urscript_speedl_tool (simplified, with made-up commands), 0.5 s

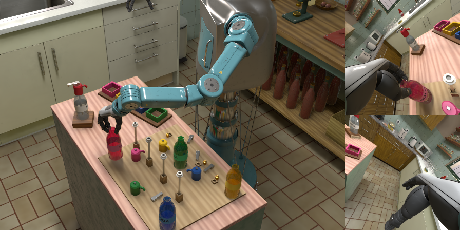R -165 973 2056, 0 100 0, -98 0 -20, 96, tips 15 -12 123, 21 106 124, 4 106 125. L -226 1050 1193, 0 100 -1, 89 0 -45, 19, tips 16 -29 124, 24 -63 125, 7 -62 126. Base. Camera 2098, 0 63 77, 100 0 0

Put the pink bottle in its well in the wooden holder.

right: speedl(in_tool([0.000, 0.000, 0.000, 0.00, 0.00, 0.00]), a=5)
right: rq_move(0)
right: set_thumb([0.000, 0.000, 0.000])
right: set_index([0.000, 0.000, 0.000])
right: set_middle([0.000, 0.000, 0.000])
left: speedl(in_tool([0.179, -0.121, -0.032, 0.00, 0.00, -0.38]), a=5)
left: rq_move(244)
left: set_thumb([0.000, -0.002, -0.001])
left: set_index([0.000, 0.000, 0.000])
left: set_middle([-0.001, 0.004, 0.000])
set_base([0.000, 0.000, 0.000])
